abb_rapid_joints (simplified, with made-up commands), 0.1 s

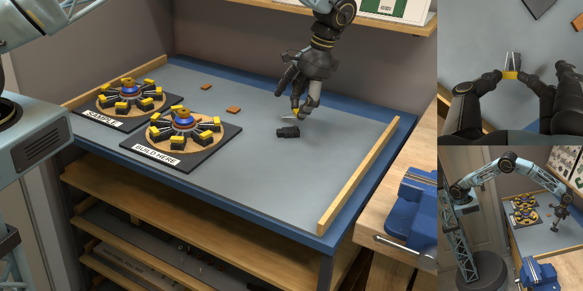R joints 38 58 5 69 -1 67 -72, 708 -427 108, -16 19 -97, 79 62 -1, 30, tips 0 -29 176, 30 98 175, 0 25 178, -30 98 175. Torso joints 659. Camera -413 -760 718, 75 39 -54, 46 -89 0
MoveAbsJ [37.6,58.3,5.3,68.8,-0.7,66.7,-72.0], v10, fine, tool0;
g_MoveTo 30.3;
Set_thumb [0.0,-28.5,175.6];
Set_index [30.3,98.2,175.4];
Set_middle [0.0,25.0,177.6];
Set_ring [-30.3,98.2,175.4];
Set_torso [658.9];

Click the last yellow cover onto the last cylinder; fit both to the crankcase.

MoveAbsJ [37.3,58.5,5.2,68.3,1.2,66.4,-68.3], v100, fine, tool0;
g_MoveTo 15.3;
Set_thumb [0.0,-21.1,173.7];
Set_index [30.3,98.0,175.5];
Set_middle [0.0,14.9,174.4];
Set_ring [-30.3,98.1,175.5];
